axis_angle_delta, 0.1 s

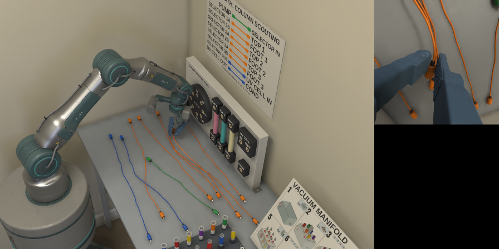R 617 8 54, -18 5 -98, -71 68 17, 11. Base. Camera -201 -1169 1451, 44 58 -69, 79 -61 0

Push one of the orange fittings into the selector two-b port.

position: 0.8 0.4 0.9; rotation: -0.20 -0.26 -0.94 9.0; gripper: 0.5
base: 0.0 0.0 0.0
